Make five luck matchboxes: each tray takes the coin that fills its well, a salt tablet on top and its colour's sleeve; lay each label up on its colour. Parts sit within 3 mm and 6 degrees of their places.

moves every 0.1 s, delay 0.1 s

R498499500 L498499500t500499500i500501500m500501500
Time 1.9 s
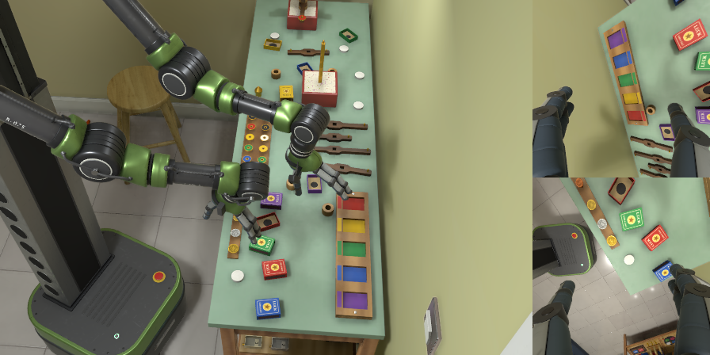C551 R481823473500600500589500454126t500425646i512574647m488574647e413743466 L540810491543588478422548540126t500575645i512426647m488426647e452747535

L496498508502504499500t500491500i500509500m500509500
L493497521506511499500t500488500i500512500m500512500
L487497540512521499500t500489500i500511500m500511500
L480496559518531499500t500489500i500511500m500511500
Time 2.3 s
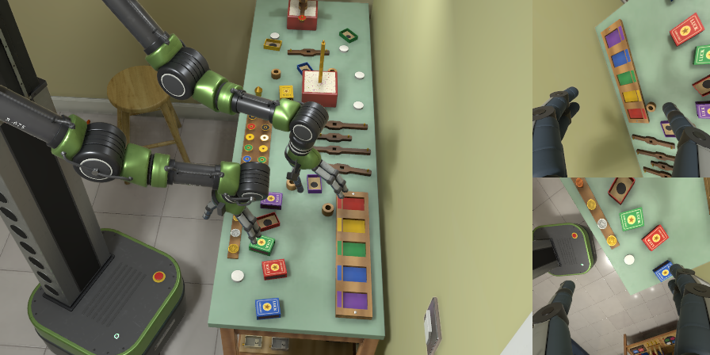C551 R481823473500600500589500454126t500425646i512574647m488574647e413743466 L538809496541589479426546549110t500564646i512437647m488437647e450750537

L472496573521539500500t500489500i500511500m500511500
L466496580523543501500t500489500i500511500m500511500
L460497582523545504500t500489500i500511500m500511500
L457498581523545505500t500500499i500500499m500500499
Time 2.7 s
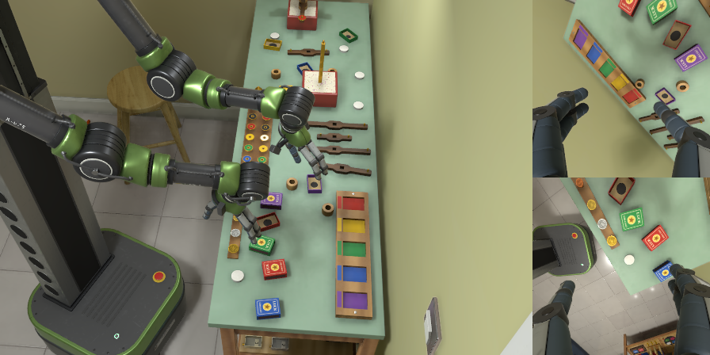C551 R481823473500600500589500454126t500425646i512574647m488574647e413743466 L528809522531594483461528588082t500550646i512451647m488451647e439759546

L454499581522546507500t500496500i500503500m500503500
L453500580521546509500t500497500i500504500m500504500
L453500578519545512500t500495500
L455501575516544514500t500500499i500501500m500501500
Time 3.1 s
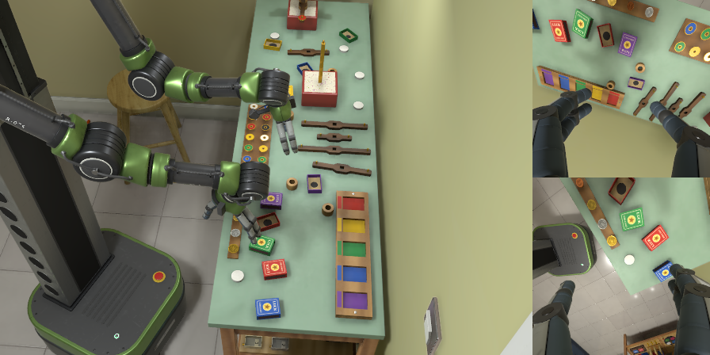C551 R481823473500600500589500454126t500425646i512574647m488574647e413743466 L516809544518598491501509600077t500548646i512453647m488453647e423767556

L460501565513539514500t500496500i500503500m500503500
L469501552510531512500t500499500i500500499m500500499
L479500535507521509500t500495500i500503500m500503500
L488500519t500499500i500501500m500501500
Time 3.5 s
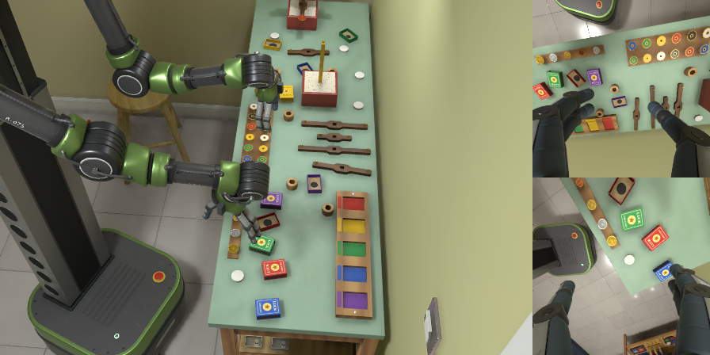C551 R481823473500600500589500454126t500425646i512574647m488574647e413742466 L505809562502600499537501593074t500546645i512455646m488455646e413770561

hold
hold
hold
hold
hold
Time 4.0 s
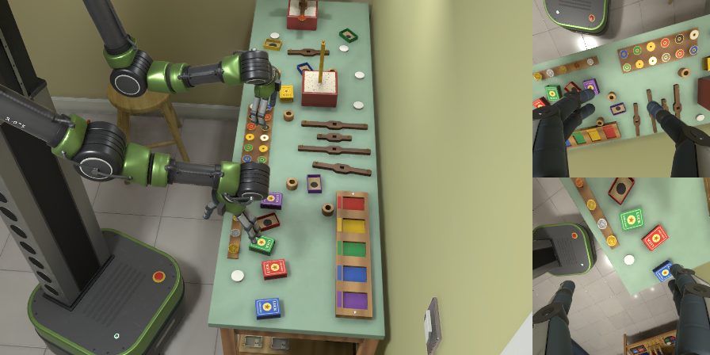C551 R481823473500600500589500454126t500425646i512574647m488574647e413743466 L504810564500600500541500591072t500545645i512456646m488456646e412770561

hold
L498498499
hold
hold
L498499499
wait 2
B501501501
B506505508
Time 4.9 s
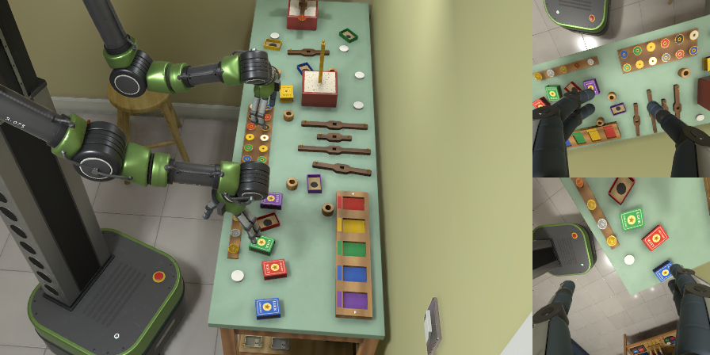C551 R481823473500600500589500454126t500425646i512574647m488574647e414743466 L503809564500600500540500591072t500545645i512456646m488456646e412770562

B515514520
B525524533
B534533545
B540539554
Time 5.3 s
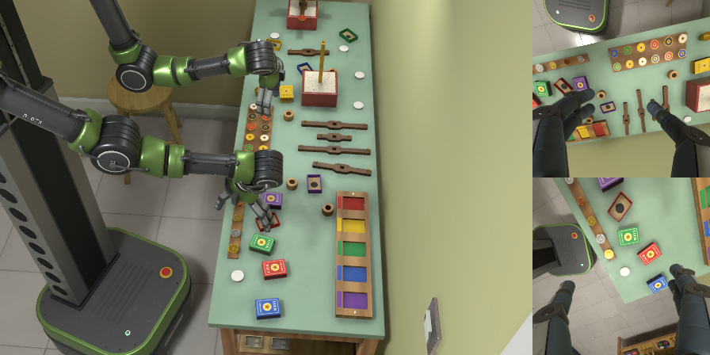C551 R496823487500600500593500462126t500425646i512574647m488574647e431742475 L510809580500600501532499595072t500545645i512456646m488456646e421770570

B544544560
L499500502 B545546562
B544545561
B540540556
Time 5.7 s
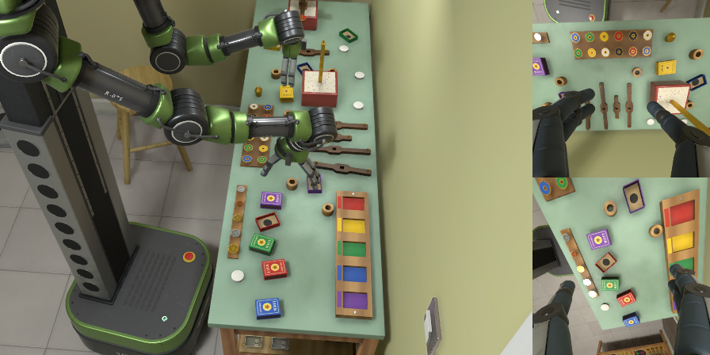C551 R527824523499600500598501479126t500425646i512574647m488574647e463743499 L525810617499600500515500599072t500545645i512456646m488456646e437770591

B535535548
B528527538
B519518526
B509508513
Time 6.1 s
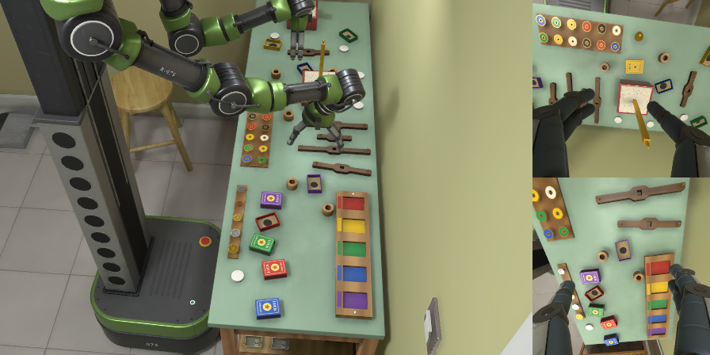C551 R542823550500600499600500491126t500425646i512574647m488574647e481743517 L529810642499600500503500600072t500545645i512456646m488456646e444770605

hold
hold
hold
hold
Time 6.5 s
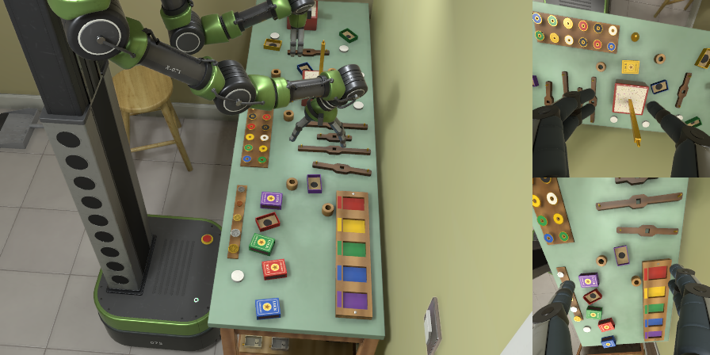C551 R541823549500600500600500491126t500425646i512574647m488574647e482743517 L527809642500600501503499600072t500545645i512456646m488456646e444770606

hold
hold
hold
hold
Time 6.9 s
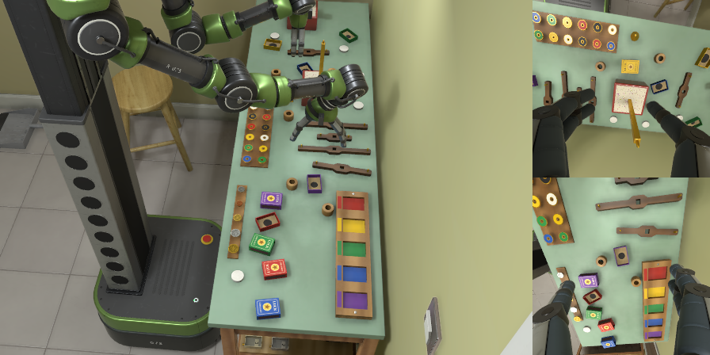C551 R542823551500600500600500491126t500425646i512574647m488574647e483742518 L529810643499600500503500600072t500545645i512456646m488456646e445770606

hold
hold
L499499499
hold
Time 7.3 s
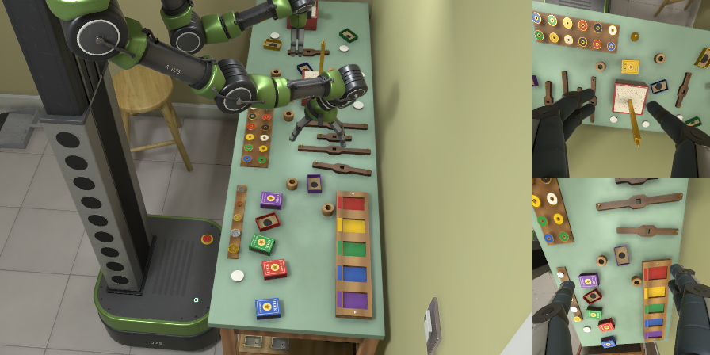C551 R542823550500600500600500491126t500425646i512574647m488574647e482743518 L528809643500600500503500600072t500545645i512456646m488456646e445770606

hold
R499500499 L499500499
R498504499e502504500 L498504499e501505500
R498511498e502511500 L498511498e501512500
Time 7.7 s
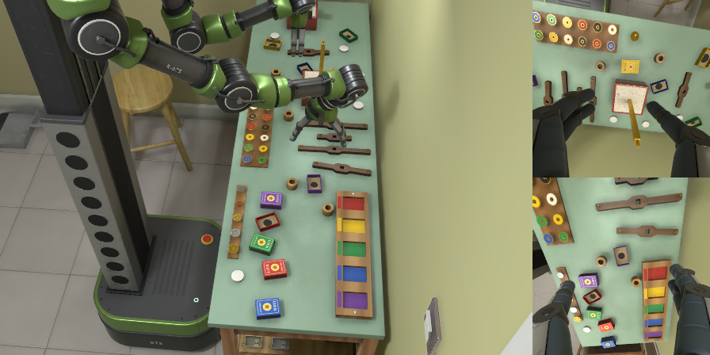C551 R542823550500600500600500491126t500425646i512574647m488574647e482743518 L528810643500600500503500600072t500545645i512456646m488456646e445770606

R498521498e502519500 L498520499e501521500
R499529499e504522501 L499528499e501526500
R499534499e505523502 L499534500e501529500
R499533500e504525501 L500533499e501529500
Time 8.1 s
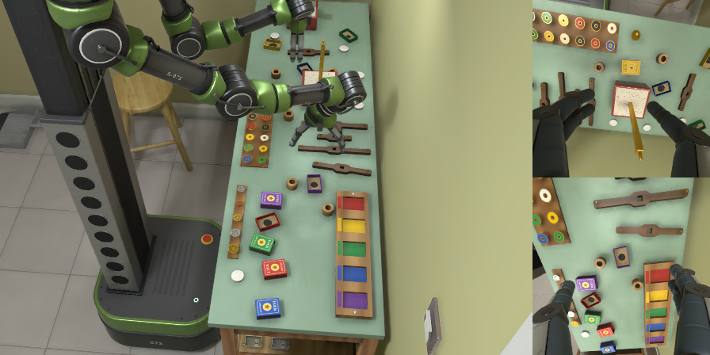C551 R542832550500600500600500491126t500425646i512574647m488574647e483749518 L528818643500600500503500600072t500545645i512456646m488456646e445778606

R498530499e502527501 L499531499e501529500
R498528499e501527500 L499528499e501529500
R498527499e501527500 L498527499e501528500
R498528499e502526501 L499527499e502528500
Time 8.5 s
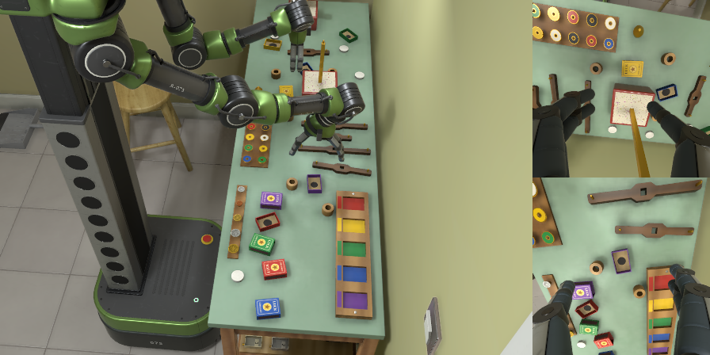C551 R542841550500600500600500491126t500425646i512574647m488574647e483758518 L528827643500600500503500600072t500545645i512456646m488456646e445787606

R499528499e503526501 L499528499e502528500
R499528499e502526501 L499528499e502529500
R499527499e502527500 L499528499e502529500
R499525499e500529500 L499525499e502529500
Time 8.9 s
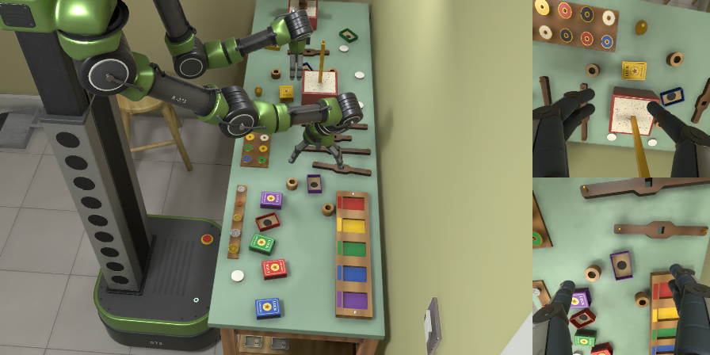C551 R542850550500600500600500491126t500425646i512574647m488574647e483767518 L528836643500600500503500600072t500545645i512456646m488456646e445796606

R498520499e498530499 L499520499e503527501
Re499521499
hold
hold
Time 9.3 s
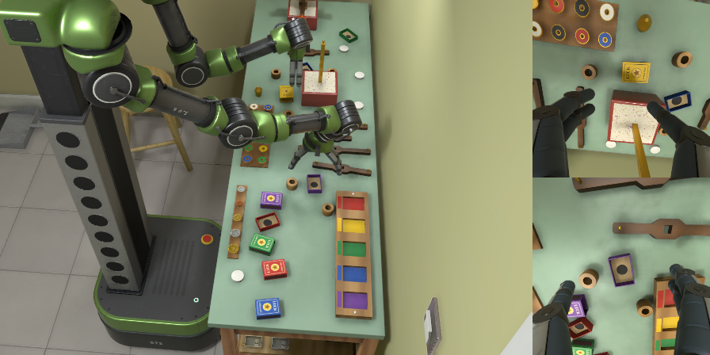C551 R542855550500600500600500491126t500425646i512574647m488574647e482775518 L528842643500600500503500600072t500545645i512456646m488456646e445802606

hold
hold
R498502498500507500500t500507500i500493500m500493500 L494510505500499500500t500508500i500493500m500493500
R496505497499516501500t500512500i500488500m500488500 L490521510500498500500i500492500m500492500
R491507495499529501500t500511500i500489500m500489500 L484536517500496500500
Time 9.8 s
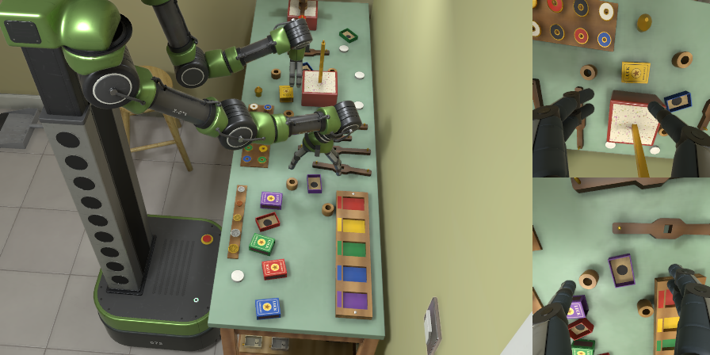C551 R542856550500600499599500486119t500431646i512567647m488567647e482776517 L527844644499600500502500600082t500550646i512451647m488451647e444803606

R487506492499538501500t500511499i500490499m500490499 L481546520500496499500
R480503488499545501500t500511500i500489500m500489500 L481545519500496499500i500499500m500499500
R474499484500548500500t500511500i500489500m500489500 L485537515500497499500
R466498479500549500500t500512500i500488500m500488500 L490523509
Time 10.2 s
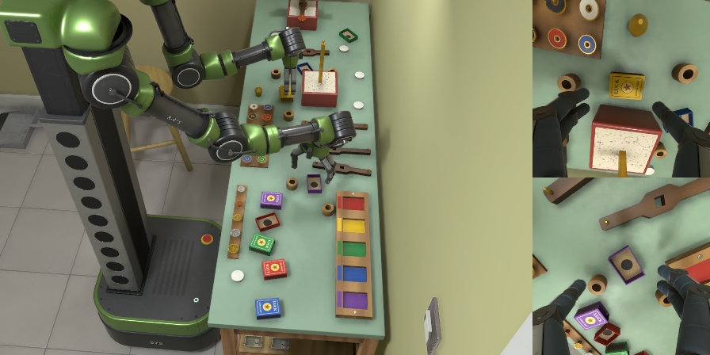C551 R537857547498600498584500445092t500445646i512554647m488554647e472786511 L522857650500600500498500600087t500553645i512448647m488448647e440803606

R459498474500549499500t500511500i500489500m500489500 L494512504
R451498468500549499500t500511500i500489500m500489500
R444499464500549499500t500512500i500488500m500488500
R437499460501550499500t500512500i500488500m500488500
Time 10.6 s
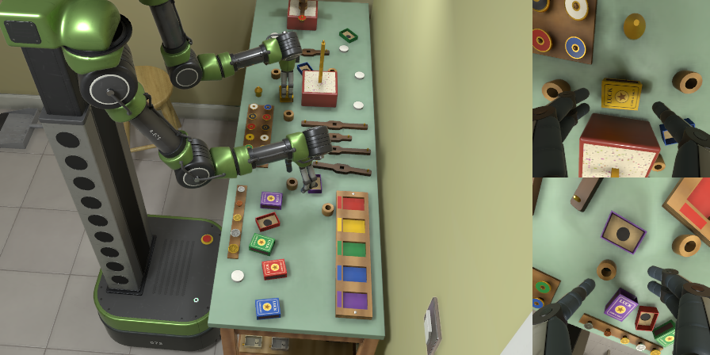C551 R524857538499600499544499410066t500458646i512541647m488541647e448799500 L521861651500600500497500600087t500553645i512448647m488448647e439803606

R432500457501550499500t500512500i500488500m500488500
R429502456500550499500t500511500i500488500m500488500
R429504456500549499500t500504499i500497499m500497499
R431507458500548499500t500503500i500497500m500497500
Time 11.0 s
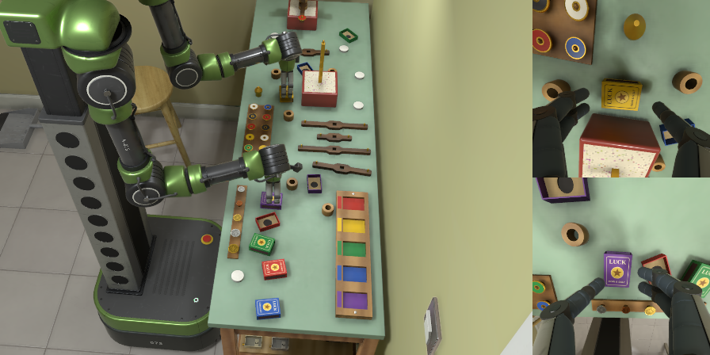C551 R500858523500600500485500401041t500470645i512529647m488529647e416804492 L521861651500600500497500600087t500553645i512448647m488448647e439803606

R436509461500545499500t500503499i500498499m500498499
R447510468500537500500t500507498i500494499m500494499
R460510476500529500500t500501500i500499500m500499500
R476507485500518500500t500504500i500497500m500497500
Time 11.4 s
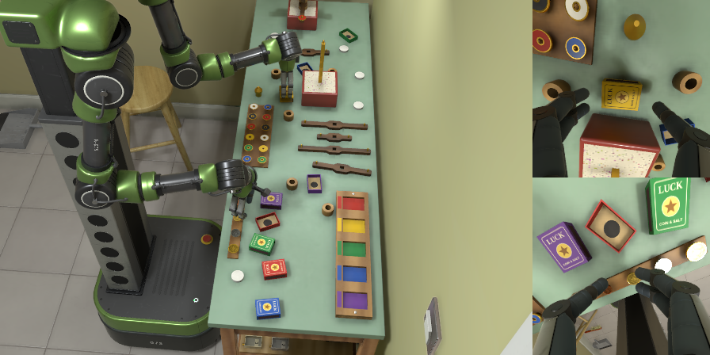C551 R485861514500600500451500413034t500475644i512526646m488526646e391800489 L521860651500600500497500600087t500553645i512448647m488448647e439803606

R488504492t500498501i500501501m500501501
Ri500500501m500500501
hold
hold
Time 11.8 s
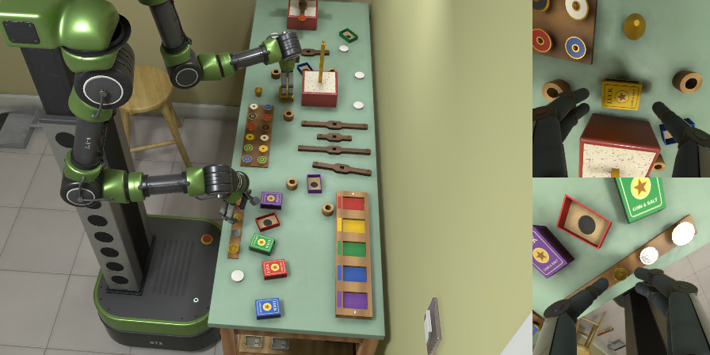C551 R482862512500600500444500417036t500473645i512526647m488526647e387798489 L521861651500600500497500600087t500553645i512448647m488448647e440803606

hold
hold
hold
R498500500 L500500500
L500500501
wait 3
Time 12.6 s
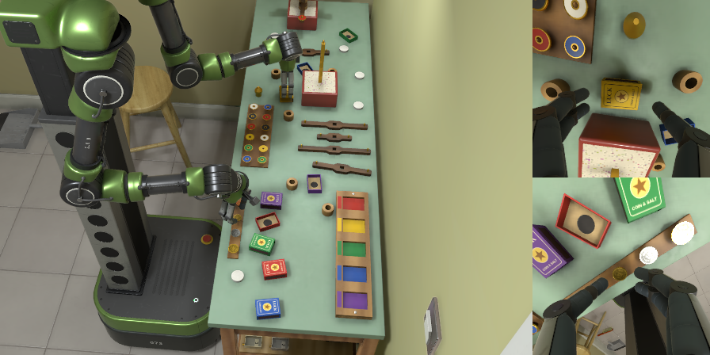C551 R482862512500600500444500417036t500473645i512526647m488526647e386798489 L521861651500600500497500600087t500553645i512448647m488448647e440803606

hold
R500506500t500504500i500494499m500494499 L499510499t500495500i500505500m500505500
R501513501 L499519498
R501515501t500504500 L499523498t500495500i500505500m500505500
R500512501t500504500i500495500m500495500 L499519499t500495500i500505500m500505500
